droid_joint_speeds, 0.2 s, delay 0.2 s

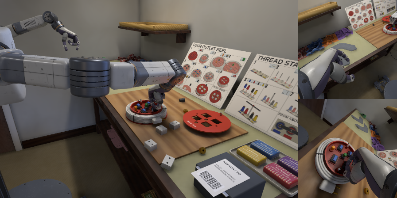R joints 89 53 -99 67 132 -71 -80, 599 -317 847, 0 4 -100, 11 99 4, 0, tips 17 39 106, 19 50 107, 6 43 70, -10 40 63, -22 39 57. L joints 69 96 -49 116 114 -68 16, 422 360 1030, -10 -36 -93, -97 23 2, 27, tips 15 -14 124, 21 -77 125, 6 -34 76, -9 -32 67, -20 -34 61. Torso joints 588. Base. Camera 162 -966 1225, 49 78 -39, 85 -53 0

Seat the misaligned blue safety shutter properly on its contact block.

[-0.02, -0.07, 0.02, -0.09, 0.01, -0.02, -0.02, 1.00, 0.000, 0.000, 0.000, 0.000, 0.000, 0.000, 0.000, 0.000, 0.000, 0.000, 0.000, 0.000, 0.000, 0.000, 0.000, 0.00, -0.01, 0.00, 0.00, -0.01, 0.00, 0.01, 0.72, 0.000, 0.000, 0.000, 0.000, 0.000, 0.000, 0.000, 0.000, 0.000, 0.000, 0.000, 0.000, 0.000, 0.000, 0.000, 0.000, 0.000, 0.000, 0.00]
